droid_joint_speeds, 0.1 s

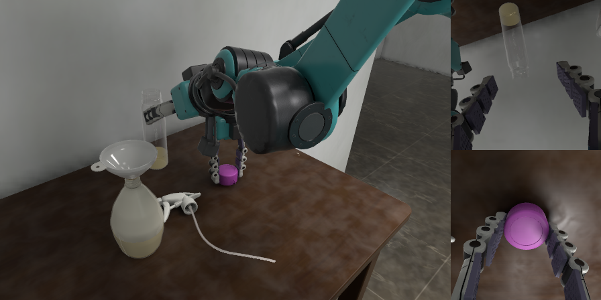R joints -3 66 132 0 90 -163, 698 -139 29, 0 1 -100, -24 -97 -1, 51. L joints -17 33 148 -13 34 16, 692 13 237, 83 -12 -54, 14 99 0, 80. Torso joints 163. Camera 182 336 524, 63 -57 -52, -65 -76 3

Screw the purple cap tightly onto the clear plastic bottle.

[0.02, -0.36, -0.25, 0.00, 0.00, -0.02, 0.64, 0.00, 0.09, 0.06, -0.03, -0.05, 0.03, 0.31, 0.000]
